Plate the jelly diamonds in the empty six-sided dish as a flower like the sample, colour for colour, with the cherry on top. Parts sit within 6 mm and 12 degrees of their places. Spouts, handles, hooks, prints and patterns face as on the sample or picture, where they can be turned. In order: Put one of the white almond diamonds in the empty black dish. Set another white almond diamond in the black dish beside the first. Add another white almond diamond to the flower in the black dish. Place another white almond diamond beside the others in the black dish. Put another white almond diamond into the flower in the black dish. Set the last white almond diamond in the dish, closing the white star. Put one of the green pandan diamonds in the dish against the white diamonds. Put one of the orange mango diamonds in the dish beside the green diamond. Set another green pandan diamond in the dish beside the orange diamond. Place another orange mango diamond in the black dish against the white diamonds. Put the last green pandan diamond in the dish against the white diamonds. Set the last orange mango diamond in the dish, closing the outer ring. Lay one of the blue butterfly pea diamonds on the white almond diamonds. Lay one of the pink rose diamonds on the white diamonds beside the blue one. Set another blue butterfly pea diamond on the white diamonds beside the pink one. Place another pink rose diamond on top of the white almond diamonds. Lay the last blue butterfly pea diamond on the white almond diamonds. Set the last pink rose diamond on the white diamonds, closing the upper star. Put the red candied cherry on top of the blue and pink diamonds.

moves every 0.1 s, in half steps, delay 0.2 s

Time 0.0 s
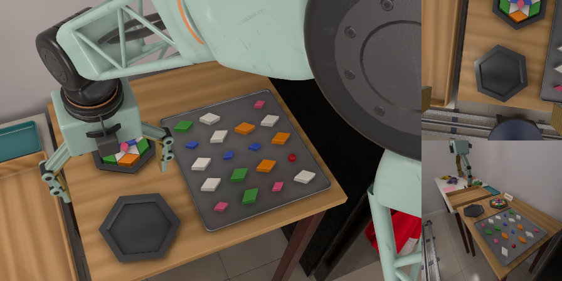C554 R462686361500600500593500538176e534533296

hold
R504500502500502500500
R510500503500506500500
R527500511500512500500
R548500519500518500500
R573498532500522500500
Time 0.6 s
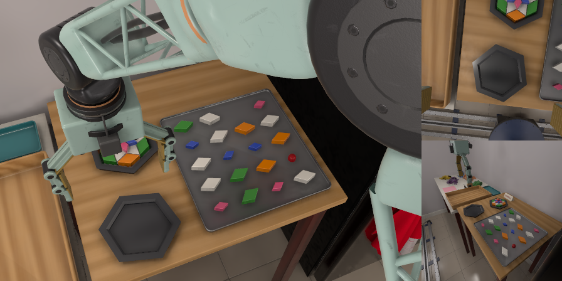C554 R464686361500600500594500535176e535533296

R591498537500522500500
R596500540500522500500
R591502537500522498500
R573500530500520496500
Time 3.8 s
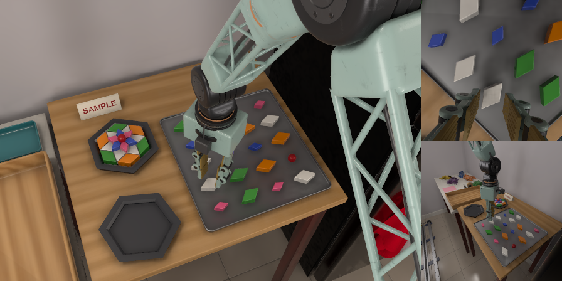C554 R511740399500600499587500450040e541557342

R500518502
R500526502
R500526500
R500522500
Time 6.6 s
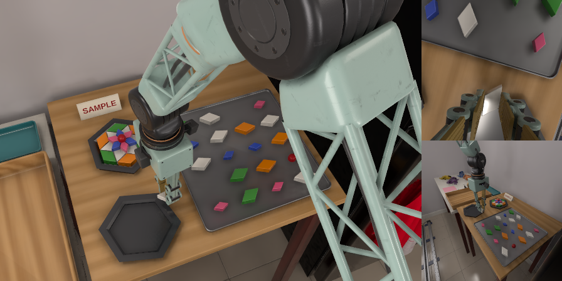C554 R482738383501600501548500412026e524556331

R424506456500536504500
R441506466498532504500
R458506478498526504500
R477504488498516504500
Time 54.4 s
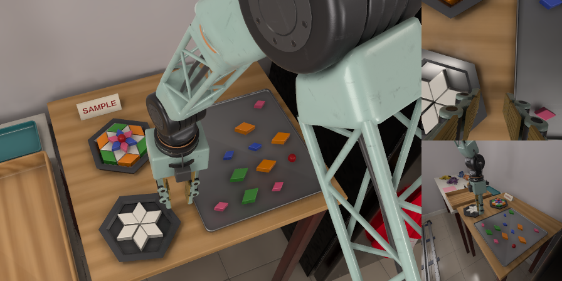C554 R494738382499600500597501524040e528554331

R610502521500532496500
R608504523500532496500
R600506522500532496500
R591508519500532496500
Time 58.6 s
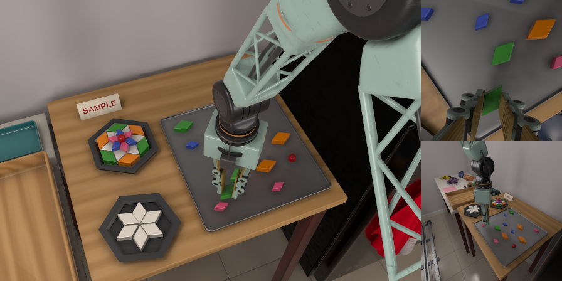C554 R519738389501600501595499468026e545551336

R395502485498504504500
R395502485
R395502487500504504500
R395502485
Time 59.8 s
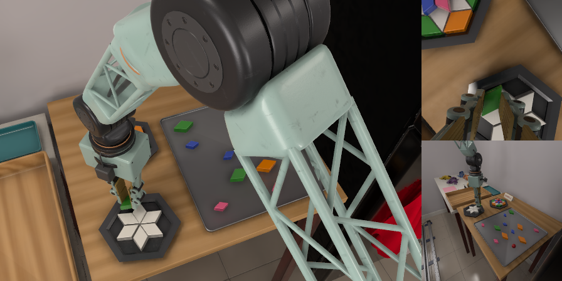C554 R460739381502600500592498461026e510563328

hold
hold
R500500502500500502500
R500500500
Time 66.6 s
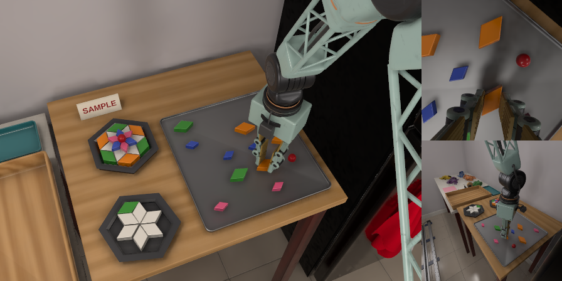C554 R550746415500600500580500440026e564561355

R443470472500470500500
R420476460500468500500
R406482454500466500500
R400492452498466500500
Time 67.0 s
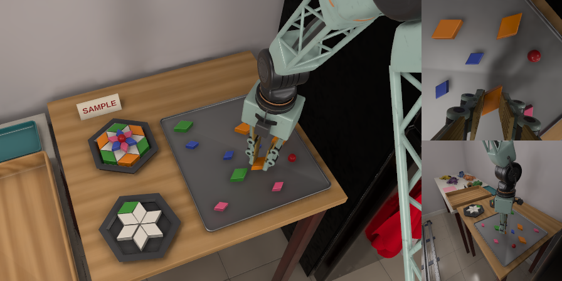C554 R542740411500600500589500455026e560556349

R399498449498468500500
R399502449498468502500
R399502447498466504500
R401502450498466504500
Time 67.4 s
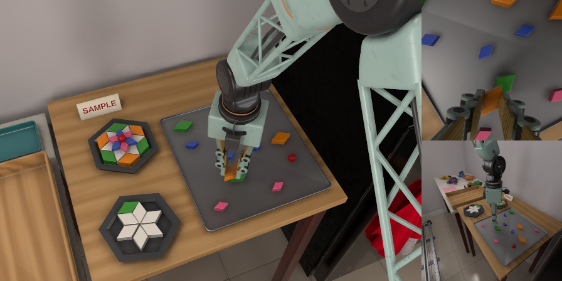C554 R522738401501600501598499479026e547554342

R399500449498468504500
R399500449498468502500
R399500449498468502500
R399502449498468504500
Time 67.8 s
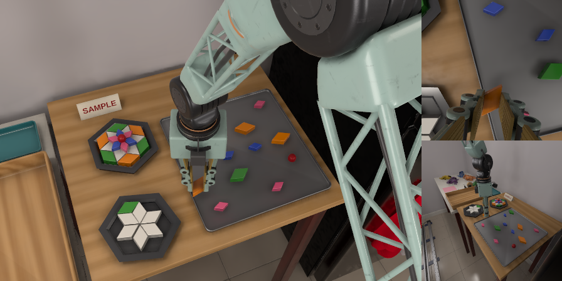C554 R500738390501600501600499503026e533554335

R398502451498468504500
R398502451498466504500
R400504452498466504500
R408504454498468504500
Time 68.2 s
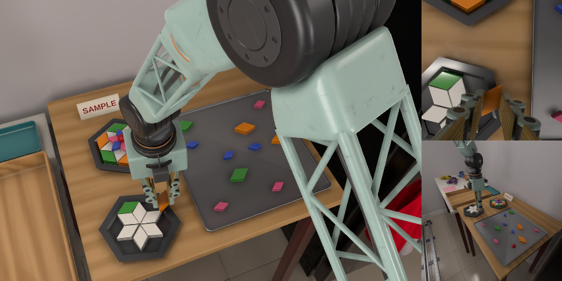C554 R478738380502600501596498528026e520556328

R420508460498468504500
R437506469498472504500
R456506479500478504500
R475504489500486504500
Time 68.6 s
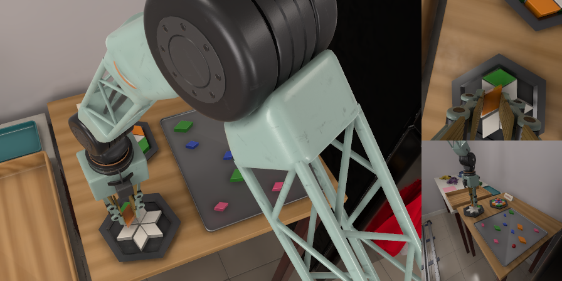C554 R459739370502600501586498551026e509559321

R490502495
hold
R498500500
hold
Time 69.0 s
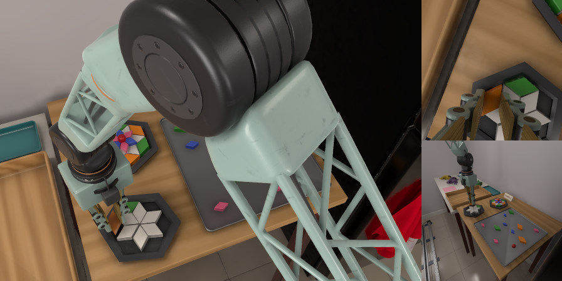C554 R452740367501600501580499560026e505561320

hold
R502506498
R502512496
R500516496
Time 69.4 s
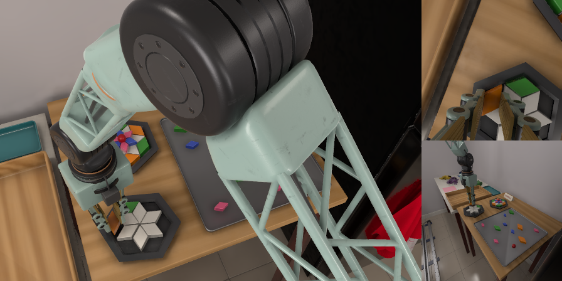C554 R452740367500600500580500560026e505561320

R500516498
R502514500
R504510502
R504504500
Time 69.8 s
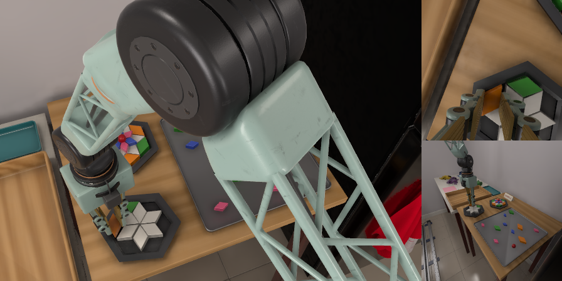C554 R452743366500600500580500560026e504562321

R502502500500500500514
hold
hold
hold
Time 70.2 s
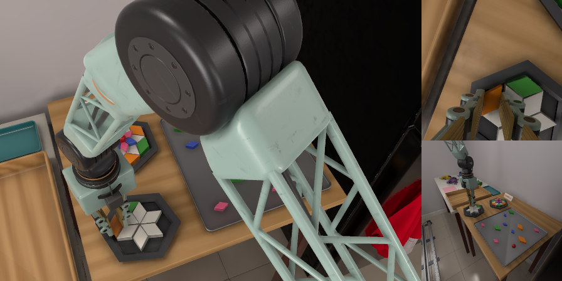C554 R453744366500600500580500560026e504563321

hold
hold
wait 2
R500498500
R500494500500498500500
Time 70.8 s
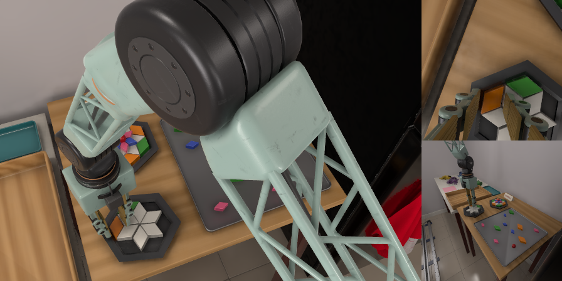C554 R453744366500600500580500560040e504563321

R506488503500492500500
R513482507500484500500
R532480517500476500500
R551482527500472500500
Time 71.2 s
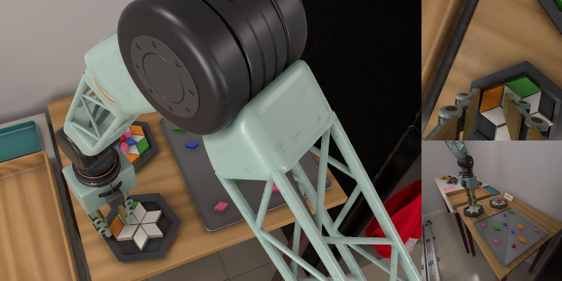C554 R454742367500600500578500563040e504562321

R573486538498472500500
R584490545498472500500
R590496547500470498500
R590500547500470498500
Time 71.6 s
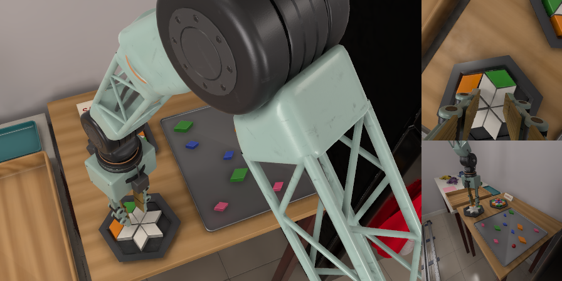C554 R466739373499600500563501578040e512558323

R590500547500472498500
R591500550500472498500
R590500547502472498500
R590500547502472496500
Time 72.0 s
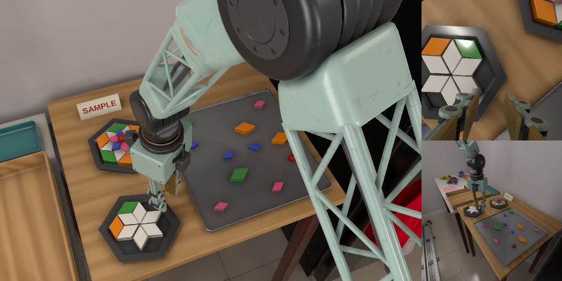C554 R485739383499600499545501590040e524556331

R590500547502470496500
R590502547502470496500
R590504547502472496500
R588506547500472496500
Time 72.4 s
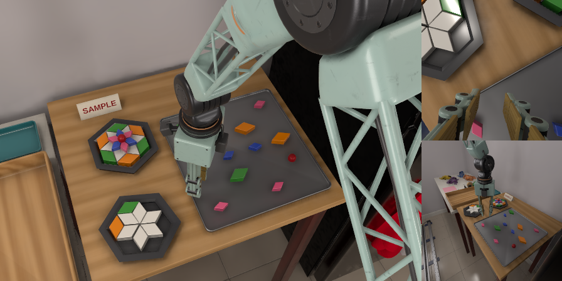C554 R505738394499600499523501597040e536555337

R582506545500472498500
R572508540502472498500
R555508530502476496500
R538506520502480496500
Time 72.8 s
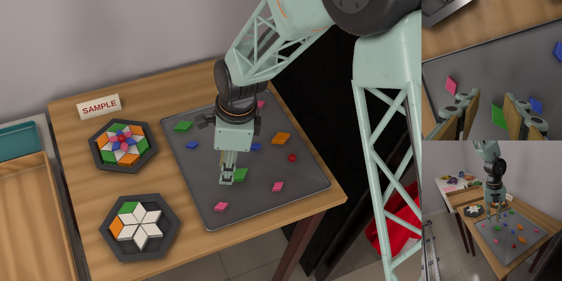C554 R523740403498600499502501600040e547556344

R521504512502488496500
R510502505
R502502502
hold
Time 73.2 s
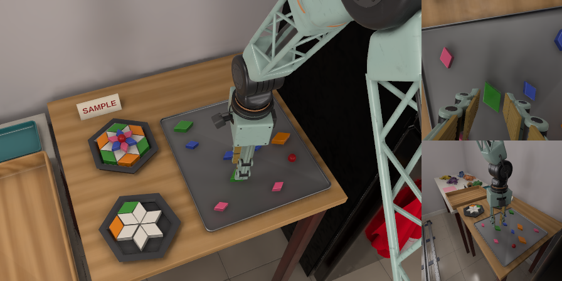C554 R530741407499600499490500599040e553557348

hold
hold
R500508500500498500500
R500518498
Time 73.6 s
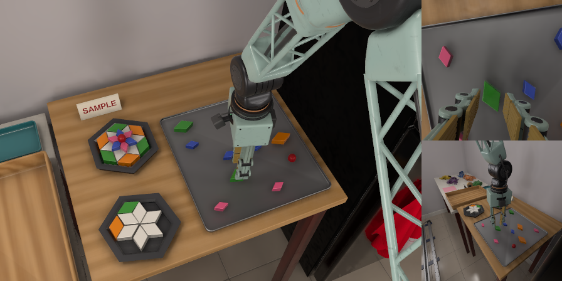C554 R531741407500600500490500600040e552557348

R500524498
R500524498
R500520500
R500514500
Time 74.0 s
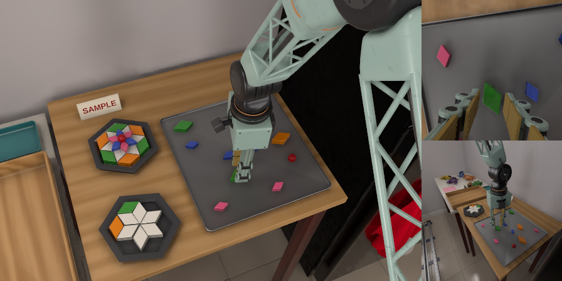C554 R531745407500600500489500599040e552559349

R500506500
R500504500
hold
R500500500500500500484
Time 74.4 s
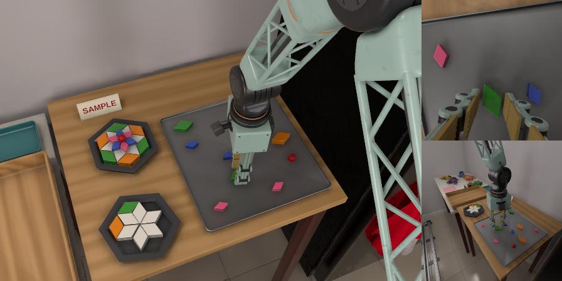C554 R531747407500600500489500599040e551561351

hold
hold
hold
hold
hold
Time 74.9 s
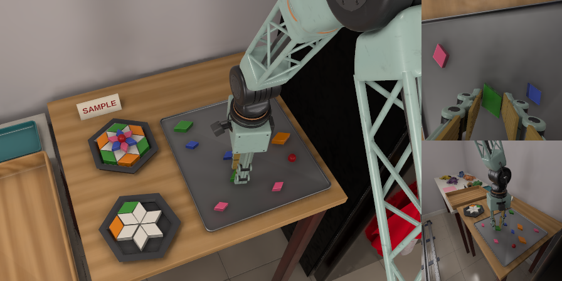C554 R531747407500600500489500599031e551561351

hold
hold
R500496500
R500488498
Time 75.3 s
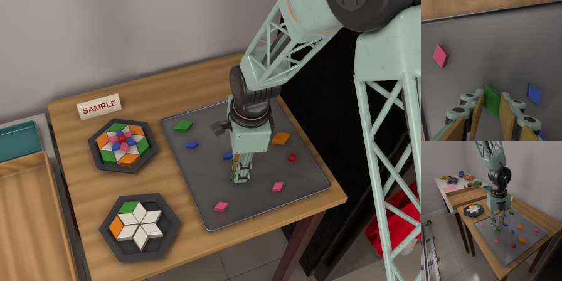C554 R531747407500600500489500599026e551561351

R496478496500508500500
R489470491500516500500
R472468479500524500500
R453470465500528500500
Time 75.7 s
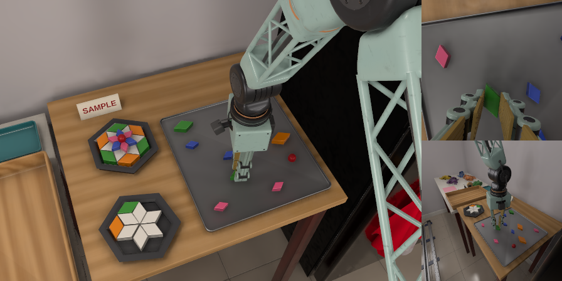C554 R530745407500600500491500600025e551559350

R437476451500530500500
R425484442500528500500
R420492440498528500500
R418498439498528502500
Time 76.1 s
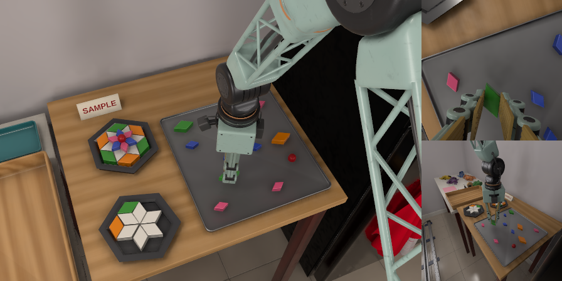C554 R521739400500600501511499599025e547554342

R418500439498530502500
R420500438498530502500
R418500439498528502500
R420500440498528504500
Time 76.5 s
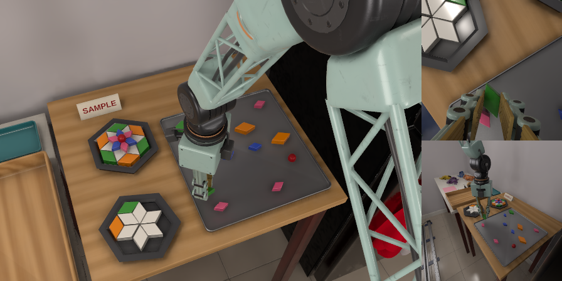C554 R504738387501600501533499595025e535552334

R420502440498528504500
R420502438498528504500
R418502437498530504500
R420502440498530502500
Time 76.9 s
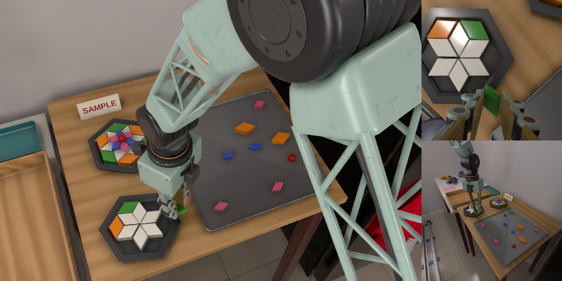C554 R487738374501600501552499585025e524552325

R427506446498528502500
R435506451498528504500
R450506463498524504500
R465506472498520504500
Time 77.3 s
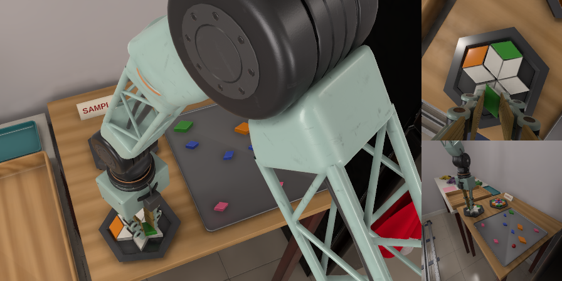C554 R470738361502600501570498572025e514553317

R479506486498512504500
R493502493
R498500498498502502500
hold
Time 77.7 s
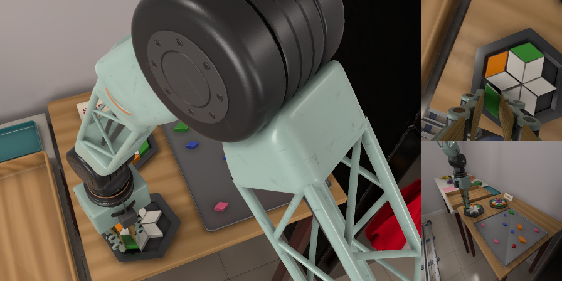C554 R462740354501600501580499561025e509555314

hold
hold
R500506502
R500512502
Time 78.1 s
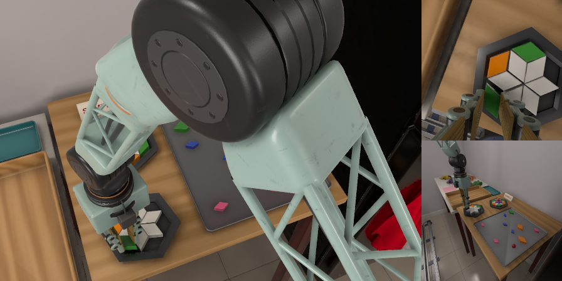C554 R461740354500600500580500560025e509555314

R500518502500498500500
R500516500
R502514502
R502510502
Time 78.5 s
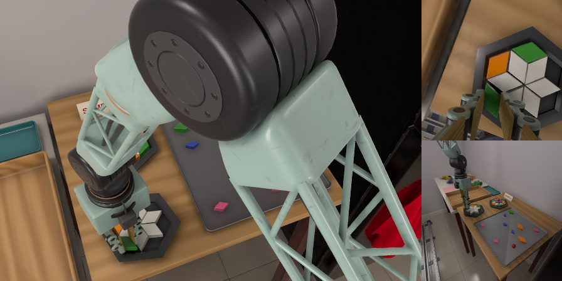C554 R461742354500600500580500560025e508556315

R502506502
R502502502500500500514
hold
R500500500
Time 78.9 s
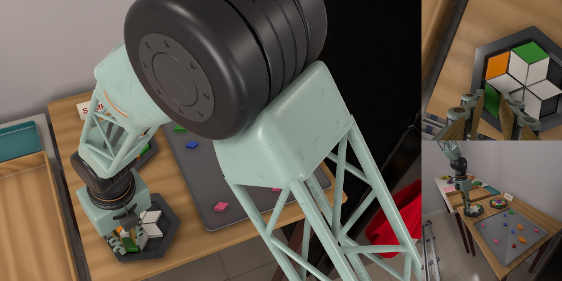C554 R462744355500600500580500561025e507558317

hold
hold
hold
R500498500
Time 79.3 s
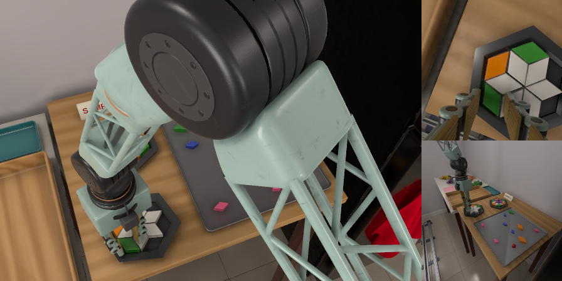C554 R462744355500600500580500561040e507558317

R500494500
R504488504500496500500
R511482513500492500500
R525480531500490500500
R539480550500488500500
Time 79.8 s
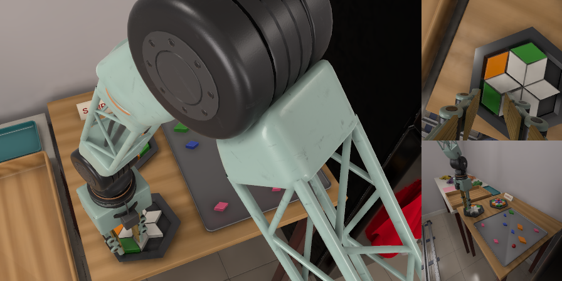C554 R462743355500600500578500562040e507557316

R555486570500488500500
R564492581500486500500
R568496585500486500500
R570500586502488498500
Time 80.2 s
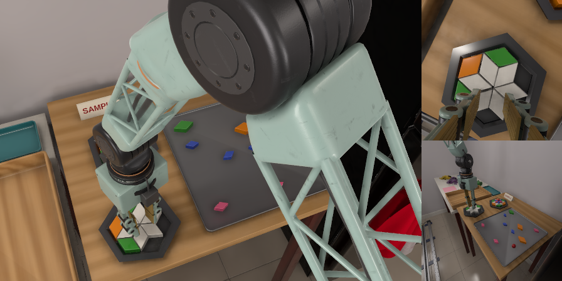C554 R472739367500600499573501569040e515555321

R570500586502488498500
R569500588502486498500
R571500588502486498500
R569502588504488498500
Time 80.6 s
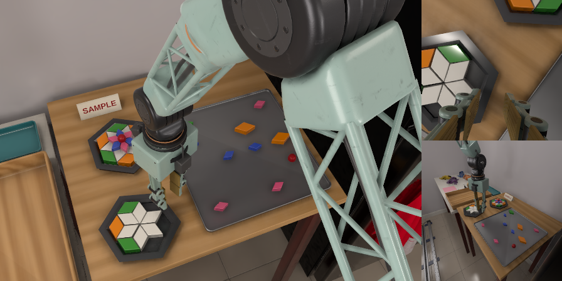C554 R486739386499600499565502576040e525556332

R569502588504488496500
R570500586504486496500
R570500586504486498500
R569500588502488498500
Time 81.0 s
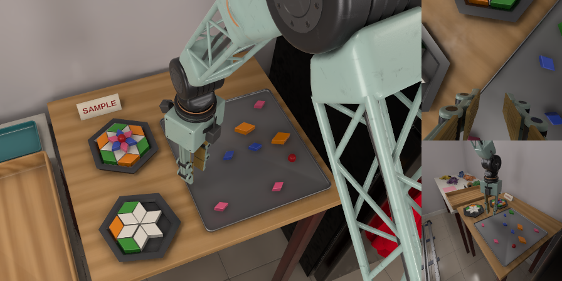C554 R501739404499600499557502582040e535559342

R569502588502488498500
R569504588504488498500
R570502586504488498500
R568504585504486496500
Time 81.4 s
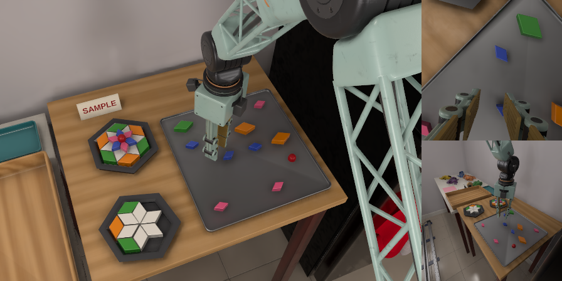C554 R516739423499600498549502587040e545564352

R562508579504486496500
R555508568504488498500
R543508555504490498500
R530508539502490498500
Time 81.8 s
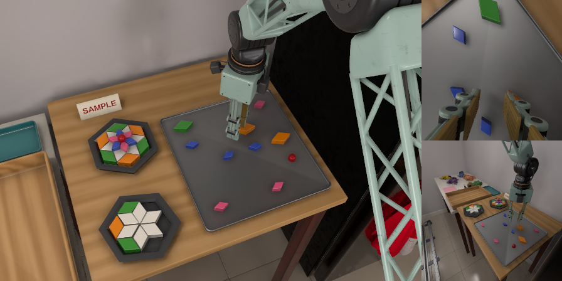C554 R530739440499600499540501592040e554570361

R516504522
R507506511
hold
hold
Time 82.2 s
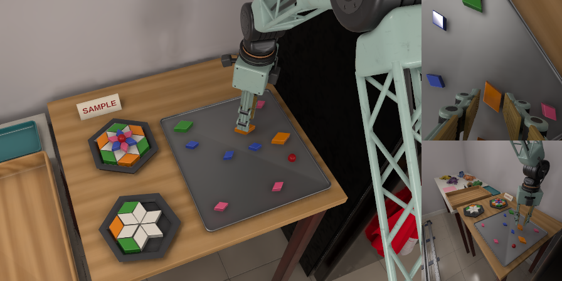C554 R536741448499600499535502594040e558574367

R500508498502502498500
R500516496
R500522498502502500500
R502522498
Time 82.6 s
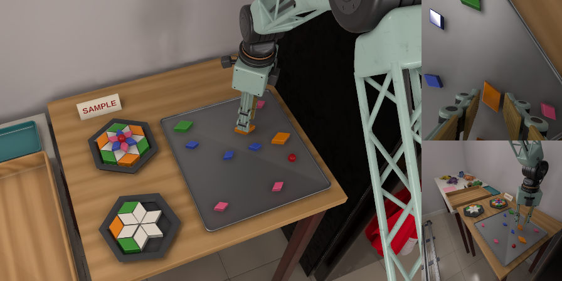C554 R536742447500600500535500594040e558574367

R502518500
R500516500
hold
R500504500
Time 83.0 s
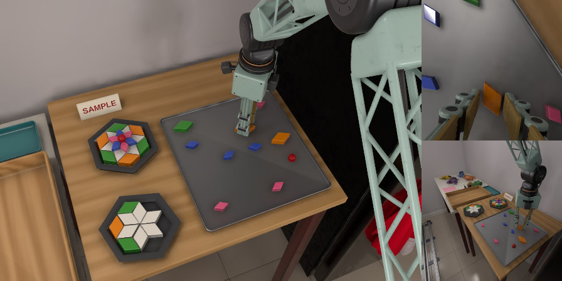C554 R537747447500600501536500593040e558576368

hold
R500502500500500500485
hold
hold
hold
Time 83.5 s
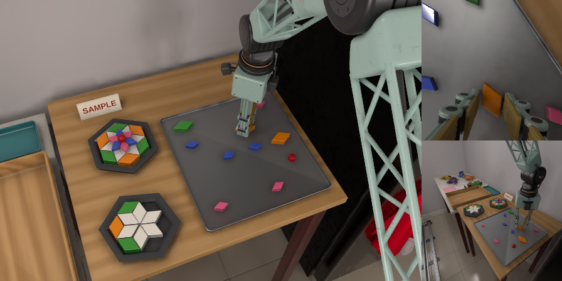C554 R537747447500600501536499593039e557577369

hold
hold
hold
hold
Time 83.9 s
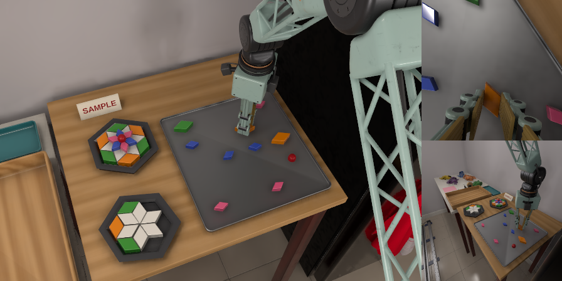C554 R537748447500600501536499593027e557577369

R500494500
R498488500
R496478496500498500500
R491470487500494500500
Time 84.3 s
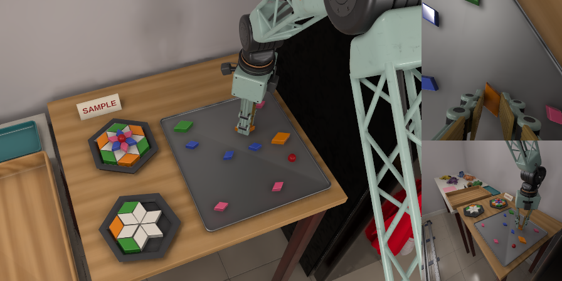C554 R537747447500600501536499593026e557577368

R477466466500490500500
R463468446498488500500
R451476425498486500500
R442482414498486500500
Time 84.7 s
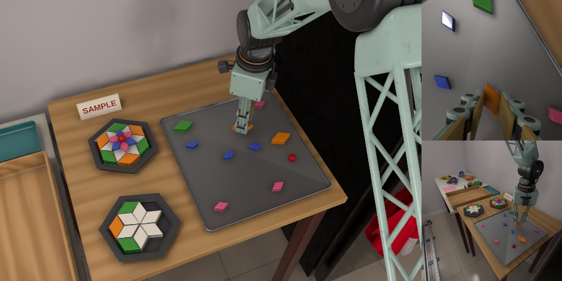C554 R533741442500600501531499595026e557572364

R439492405498488500500
R437498405498488500500
R437500405498488500500
R437500405496488500500
